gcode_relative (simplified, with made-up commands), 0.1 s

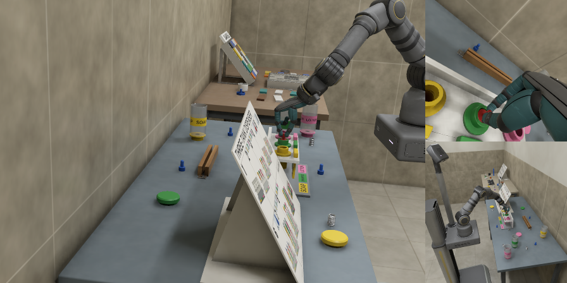R 522 232 140, 0 0 -100, 90 -43 0, 0, tips 13 30 104, 14 46 106, 6 36 58. Base. Camera 683 1686 539, 3 -96 -29, -100 -5 6

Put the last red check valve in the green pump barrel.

G4 P0
